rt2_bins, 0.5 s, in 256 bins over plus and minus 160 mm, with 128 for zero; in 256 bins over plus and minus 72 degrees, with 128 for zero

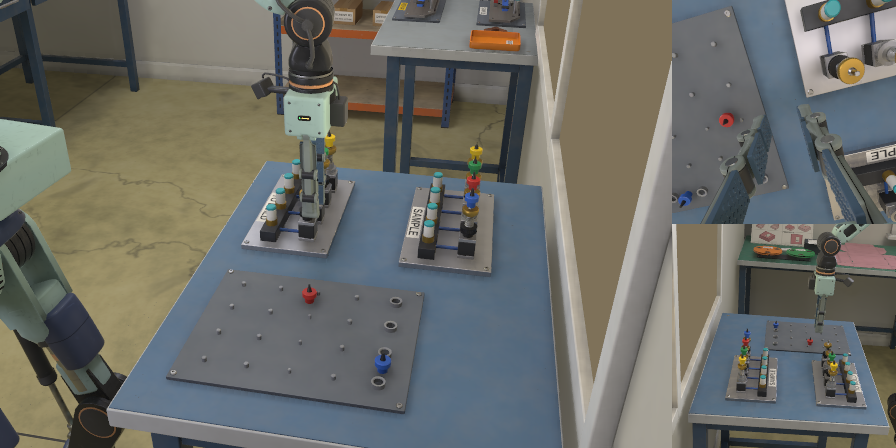R 514 199 121, 0 1 -100, -13 99 1, 31. Base. Camera 863 -750 673, -27 82 -51, 95 31 0

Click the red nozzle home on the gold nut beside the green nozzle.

0 146 62 87 128 128 128 197 128 128 128
